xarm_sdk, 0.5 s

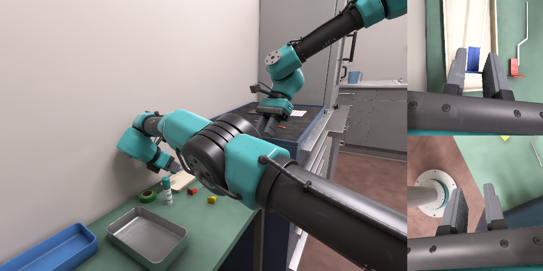R 614 -70 227, -1 61 -79, 100 -5 -5, 24. L 865 137 81, 8 -70 -71, -99 -13 2, 24. Camera 243 450 430, 76 -57 -32, -62 -79 -6
right.set_servo_cartesian([613.9, -70.4, 226.6, -176.4, -37.7, 85.1])
right.set_gripper_position(217)
left.set_servo_cartesian([865.5, 136.8, 81.0, 178.7, -44.6, -81.6])
left.set_gripper_position(216)

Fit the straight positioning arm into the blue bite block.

right.set_servo_cartesian([613.9, -70.4, 226.6, -176.4, -37.6, 85.1])
left.set_servo_cartesian([866.0, 136.4, 69.8, 178.9, -44.6, -81.7])
left.set_gripper_position(2)
